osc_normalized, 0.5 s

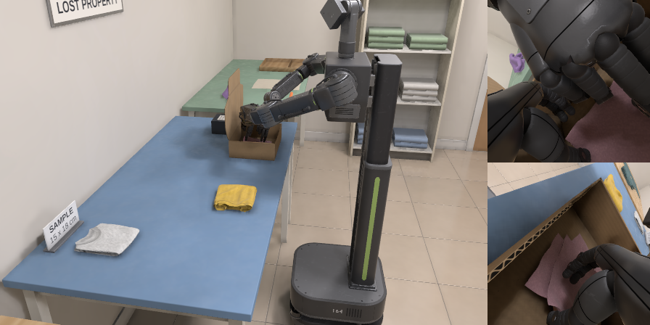R 406 -247 36, 22 -11 -97, 3 99 -10, 44, tips 13 11 105, 20 67 105, 6 68 105, -8 34 55, -18 33 50. L 491 -249 36, 23 -7 -97, 3 100 -6, 44, tips 12 -11 105, 20 -67 105, 5 -67 105, -9 -34 56, -18 -33 50. Base. Camera 154 1710 821, 16 -89 -42, -98 -17 -1

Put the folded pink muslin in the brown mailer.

[-0.027, 0.012, 0.177, 0.062, -0.004, 0.025, -0.08, 0.000, 0.000, 0.000, 0.000, 0.000, 0.000, 0.000, 0.000, 0.000, 0.000, 0.000, 0.000, 0.000, 0.000, 0.000, -0.025, 0.019, 0.178, 0.039, 0.002, 0.005, -0.09, 0.000, 0.000, 0.000, 0.000, 0.000, 0.000, 0.000, 0.000, 0.000, 0.000, 0.000, 0.000, 0.000, 0.000, 0.000, 0.000, 0.000, 0.000]
